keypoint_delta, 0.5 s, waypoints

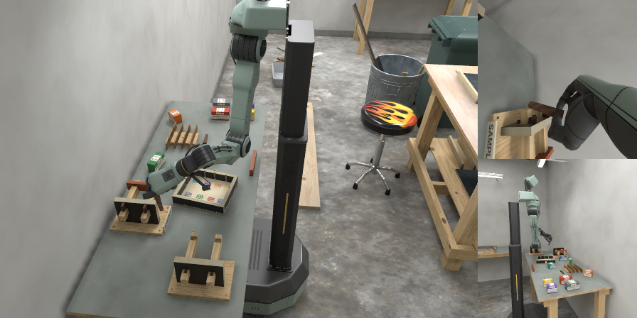R -317 1013 1071, -46 80 39, -77 -15 -62, 6, tips 22 38 128, 24 72 131, 8 54 76, -13 52 68. Base. Camera 1237, 0 62 78, 100 0 0

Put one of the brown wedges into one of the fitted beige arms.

R546498337463488481487498476t500506498i501494497m500500500r500499501
